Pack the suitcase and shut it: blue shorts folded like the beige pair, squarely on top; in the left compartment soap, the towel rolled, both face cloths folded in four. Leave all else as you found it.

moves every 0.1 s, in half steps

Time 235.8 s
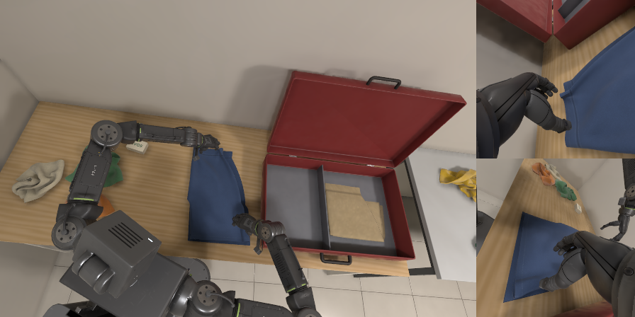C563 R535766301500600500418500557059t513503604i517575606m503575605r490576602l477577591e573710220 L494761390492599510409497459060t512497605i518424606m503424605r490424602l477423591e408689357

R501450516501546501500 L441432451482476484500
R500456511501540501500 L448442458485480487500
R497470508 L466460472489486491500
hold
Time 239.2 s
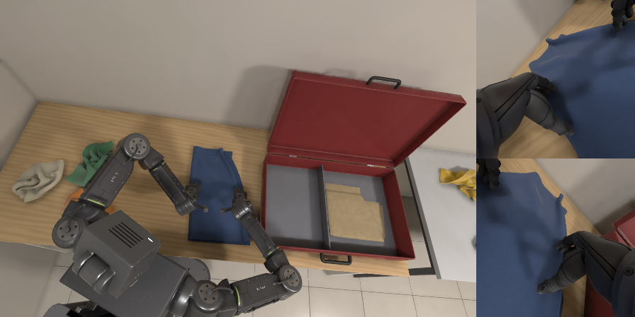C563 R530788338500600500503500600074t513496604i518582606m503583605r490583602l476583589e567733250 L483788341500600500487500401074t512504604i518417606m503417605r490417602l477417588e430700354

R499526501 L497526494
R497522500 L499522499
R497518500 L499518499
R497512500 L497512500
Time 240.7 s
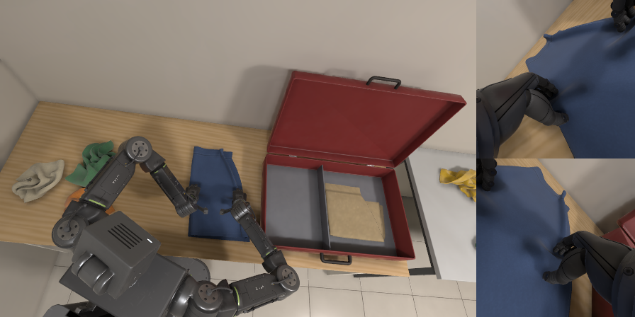C563 R530792338500600500503500600039t513522604i518571607m503575605r490577602l477578591e565735250 L483792341500600500487501401039t513479605i517429606m503426605r490423602l477422591e431704353

Rt502522493i500482497m500486499r500492500l500492501 L497504500t502476493i500519497m500515499r500507500l500507501
Rt501508496i500488497m500490499l500495501 L497504500t501490495i500513497m500510499l500505501
Rt499491502i500498499m500498500r500497500l500499501 Lt499508501i500503499m500502500r500502500l500502501
Rt498475505i500510501m500507501r500502500l500503500 Lt498525505i500489501m500492501r500497500l500497500
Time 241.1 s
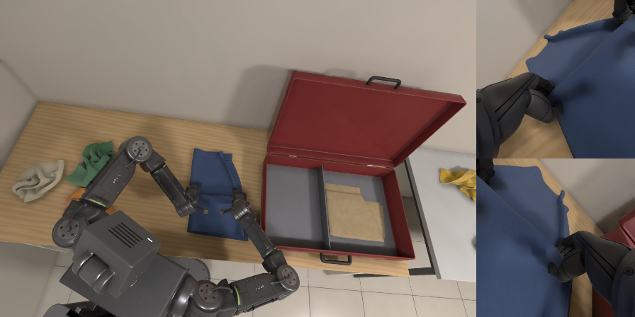C563 R530793338500600500503500600021t514530601i518562605m503566604r490571602l477574592e565735250 L483793341500600501487501401019t514469601i517439605m503436604r490429602l476427592e431704353

Rt498472504i500513501m500509501r500504500l500501500 Lt498529504i500486501m500490501l501499500
Rt499474501i500513500m500509501l500501500 Lt499527502i501486500m500490501l501499500
Rt500480499i500510499m500506500 Lt500520499i501489499m500492500l500498500
Rt500486499i500508499 Lt500514498i501492499
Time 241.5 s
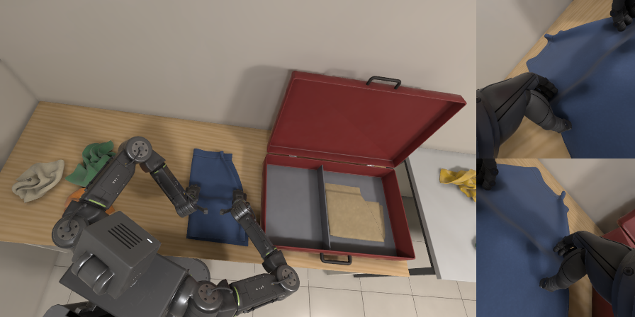C563 R530793338500600500503500600061t513501604i518575605m503574605r490574602l477574592e565735250 L483793341500600501487501401061t512499604i518424605m503426605r490426602l477424591e431704353

Rt500491499m501503500 Lt500509499
Rt500504500i500497500m500497500r500497500l500499500 Lt500496501i500504501m500502501r500503500l500502500
Ri500494500 Lt500492501i500506501m500504501
Rt500508501 Lt500493501i500506501
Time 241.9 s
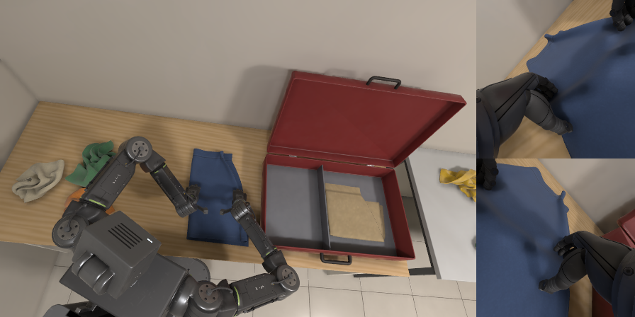C563 R530793338500600500503500600059t513501604i518574605m503573605r490572602l478572593e565735250 L483793341500600501487501401060t512499604i518425605m503427605r490428602l478429593e431704353

Rt500504501i500498501m500500501l500500499 Lt500494500
Rt501515500i500493500m500496500r500495500l499497499 Lt500499500i499500500m500501500r500501500l499499499
Rt502527497i500486499m500493499 Lt501486500i499506500m500503500r500504500l499501499
Rt502535493i500481498m500490499 Lt502473497i499513499m500507499l499502499
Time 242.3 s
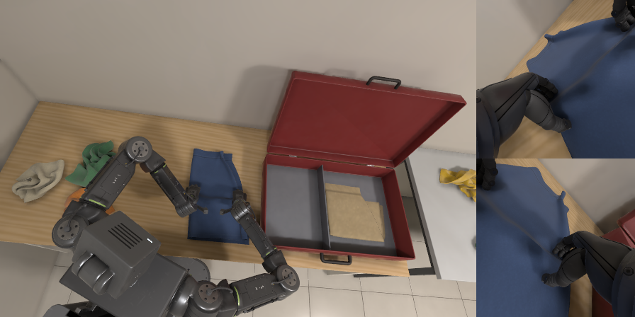C563 R530793338500600500503500600037t513518604i518565605m503569604r490568602l477568592e565735250 L483793341500600501487501401052t513493605i517428606m503429605r490430602l477431593e431704353

Ri500484498m500489499r500494500l500496499 Lt502465493i500519498m500510498r500504500
Rt501513496i500492498m500493499l500497500 Lt502469491i500519497m500512498r500506500l500504498
Rt500494502i500502500m500499500r500499500l500499500 Lt501485495i500514497m500511499r500511500l500509499
Rt499480505i500510501m500505501r500504500l500504500 Lt500501501i500507499r500512500l500511500
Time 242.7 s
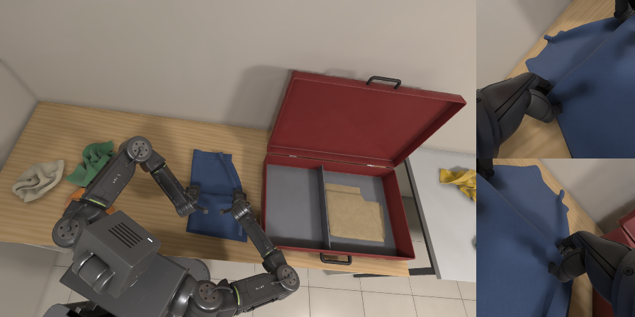C563 R530793338500600500503500600015t514532601i518557604m503562604r490564602l477566592e565735250 L483793341500600501487501401009t514464599i517443604m503442603r490439602l477438592e431704353

Rt498476505i500512502m500507502r500505500l500505500 Lt499506503i500504500m500505501r500510500l500509500
Rt499478503i500512502m500507502 Lt499508503i500502500r500507500l500506500
Rt499483501i500509501l500502500 Lt499507503i500501500l500504500
Rt499487499i500507500m501504500 Lt499506502r500503500l500503500
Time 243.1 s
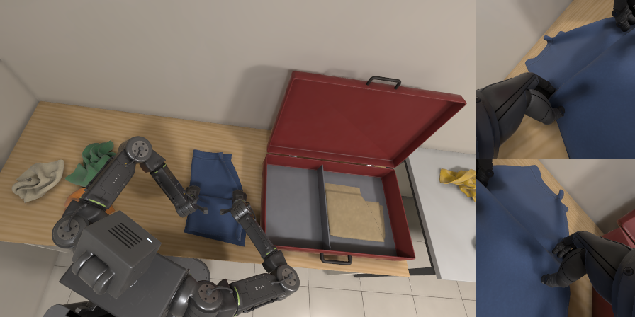C563 R530793338500600500503500600047t513508605i517568606m503568605r490568602l477570592e565735250 L483793341500600501487501401015t513472603i517444604m503445604r490447603l477446592e431704353

Rm501503500 Lt499505502i500500501m500501501
Rt500506500i500498500m500499500r500495500l500495500 Lt500504501i500499501m500500501r499500500l500499500
Rt501522498i500490499m500495499l500494500 Lt500508501i500496501m500496501r500494500l500494500
Rt502534494i500484498m500491499 Lt500511501i500492500m500491500r500492500l500490500
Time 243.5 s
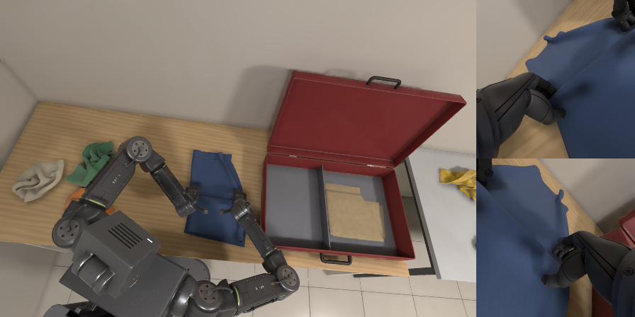C563 R530793338500600500503500600038t513515604i518565605m503566604r490564602l477566592e565735250 L483793341500600501487501401021t513477604i517443605m503444605r489445603l477444592e431704353

Rt503534491i500483497m500491499 Lt500511501i500491500m500490500r500488500l500489500
Rt502522493i500486497m500491499r500495500l500495500 Lt500510500i500491500m500491500l500490500
Rt500505499i500494499r500492500l500492500 Lt500508500i500493500m500493500r500494500
Rt499496502i500497500m500495500r500491500l500492500 Lt500507500i501494500
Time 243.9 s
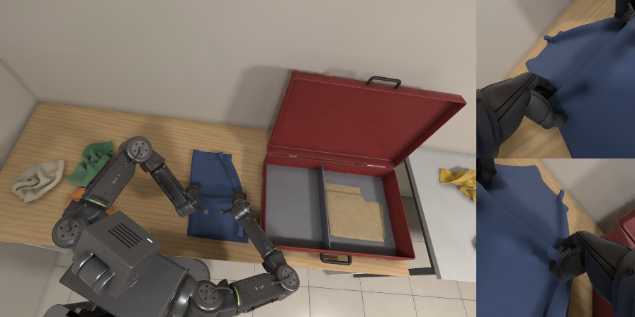C563 R530793338500600500503500600007t514536599i518555604m503557603r490558602l477559592e565735250 L483793341500600500487500401040t513487604i517434605m503434604r489435603l477432592e431704353

Rt499494503i500498501r500493500l500494500 Lt500506501m501496501
Rt499494503i500499501m500499501r500497500 Lt500499501i500499501m500498501r500503500l500504500
Rt499490503i500503501m500503501r500502500l500503500 Lt501486498i500507500m500502500
Rt499486503i500507501m500506501r500507500l500508500 Lt502473494i499513498m500506499
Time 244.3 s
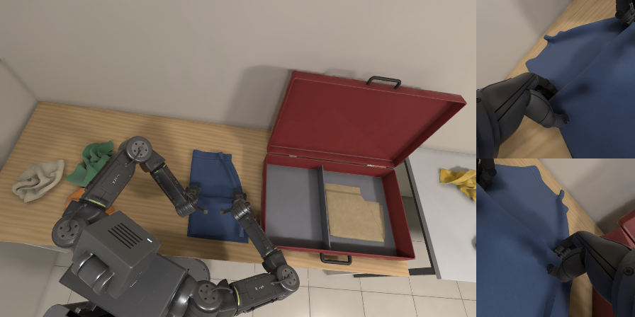C563 R530793338500600500503500600015t513529603i518555605m503557604r490556602l477557592e565735250 L483793341500600500487500401036t513483604i518435605m503434605r489437603l477436592e431704353

Rt499486502i500508501m500507501r500508500l500509500 Lt503466488i499518496m500509498
Rt500487502i500508501m500506501 Lt502474491i500515497m500509499r500504500l500504500
Rt500490501i500507500m500505501 Lt500491498i500508499r500505500l500506500
Rt500492501i500506500 Lt500501502i500504500m500503501r500506500l500506500
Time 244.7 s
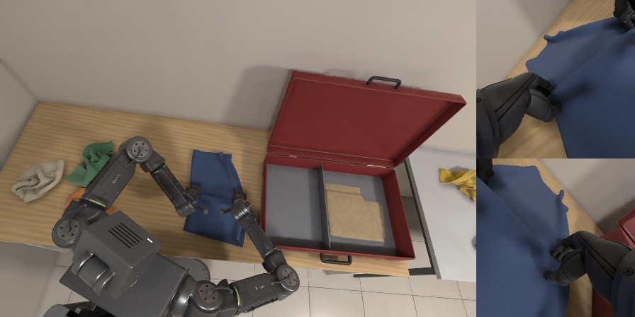C563 R530793338500600500503500600033t513516605i518562605m503562605r490563603l477564592e565735250 L483793341500600501487501401008t514463600i517444604m503442604r490441603l477440592e431704353

Rt500494500i500505500m500503501 Lt499503502r500506500l500505500
Rt500504499i500499500m500501500r500495500l500495500 Lt499504502i500503500r500504500
Rt501516497i500493499m500497499r500494500l500494500 Lt499508502i500500501m500500501r500500499l500499500
Rt502527493i500487498m500494499 Lt499513503i500496501m500498501r500496499l500496500
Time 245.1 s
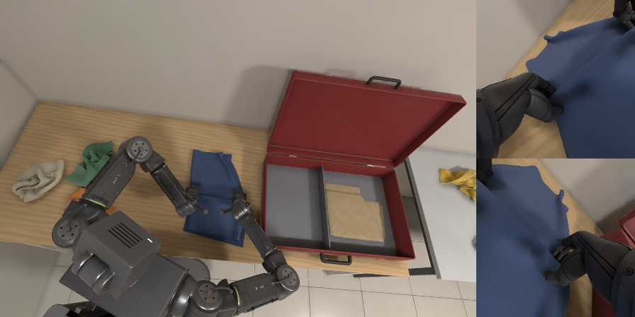C563 R530793338500600500503500600026t513522603i518560605m503561604r490558603l477560592e565735250 L483793341500600501487501401013t513470602i517445605m503443605r489444602l476443592e431704353

Rt503532488i500483496m500491498 Lt499513503i500495501m500497501r500495500l500495500
Rt502521492r500498500l500498500 Lt499512502i500495501r500496500
Rt501506498i500493498m500496499r500496500l500496500 Lt500509501i501495501m500497501
Rt500499501i499496499m500498500l500496500 Lt500508501
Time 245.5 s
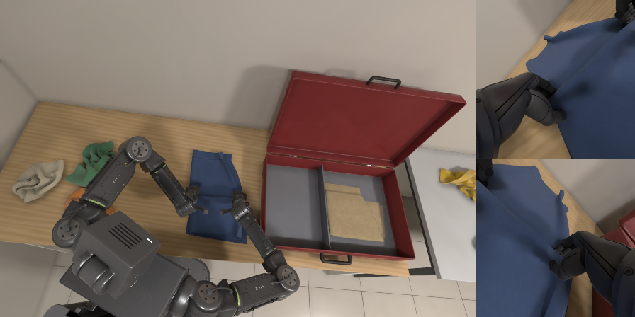C563 R530793338500600500503500600005t514537600i518554604m503556604r490556603l477557592e565735250 L483793341500600500487501401027t512481604i518442605m503440605r489440602l476439592e431704353

Rt500496502i499497500r500496499l500496500 Li501496500
Rt500496502i500498500m500499501l500498500 Lt500497500i500501500m500501500r500505500l500504500
Rt499493503i500500501m500500501r500500499l500501500 Lt501485497i499507499m500503499r500506500l500506500
Rt499489503i500503501m500501501r500503500l500504500 Lt502474492i499513497m500506498r500506500
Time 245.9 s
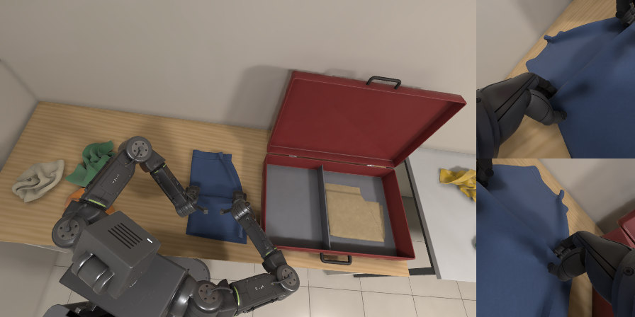C563 R530793338500600500503500600010t513532602i517553605m503555605r490554602l477555592e565735250 L483793341500600500487500401020t513476604i517444605m503442605r489444602l476443592e431704353

Rt499489503i500504501m500502501r500504500l500505500 Lt503470488i499515495m500508497
Rt499494502i500501501m500499501r500501500l500501500 Lt503476489i500514495m500508498r500503500l501503500
Rt500499501i500501501m500500501r500498500l500497500 Li500513496r500503500
Rt500507498i500497499m500499499r500494500l500494500 Lt502483492l500503500
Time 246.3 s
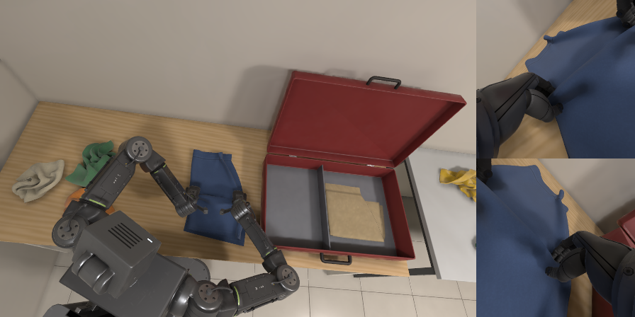C563 R530793338500600500503500600016t513525604i517554605m503555605r490555602l477556592e565735250 L483793341500600501487501401006t514465601i518447604m503447604r489447602l477446592e431704353

Rt501514496i500494498m500496499r500494500l500494500 Lt502485493r500503500l500503500
Rt502522492i500489497m500494498r500495500 Lt502481490i499515495m500506498r500504500
Rt503526488i500485495m500492498 Lt503479490i499516495m500507499l500502500
Rt503523488m500493497 Lm501507498
